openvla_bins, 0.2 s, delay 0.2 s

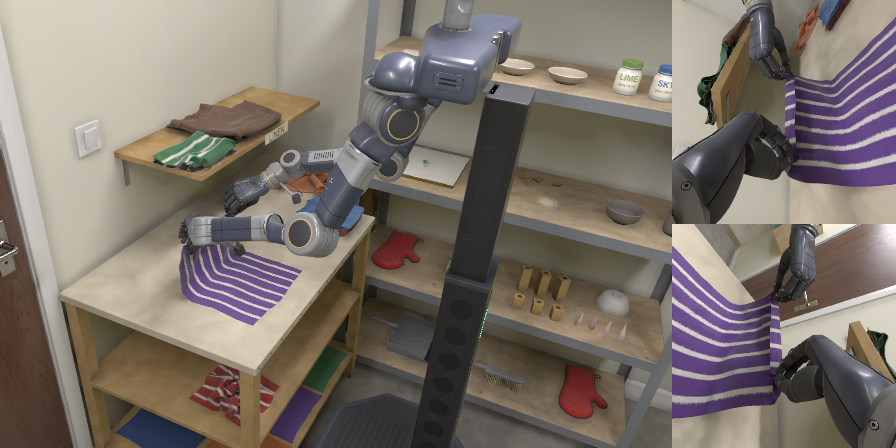R -313 -35 1742, -58 58 57, -64 11 -76, 0, tips 15 42 123, 21 56 125, 4 56 124, -13 52 122, -27 54 109. L -396 62 1569, -55 56 62, -11 69 -72, 0, tips 15 -41 123, 21 -55 125, 4 -56 125, -12 -51 121, -27 -53 110. Base. Camera 1837, 7 -86 -50

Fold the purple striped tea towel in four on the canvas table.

128 128 128 128 128 128 0 128 128 128 128 128 128 128 128 128 128 128 128 128 128 128 128 128 128 128 128 128 0 128 128 128 128 128 128 128 128 128 128 128 128 128 128 128 128 128 128
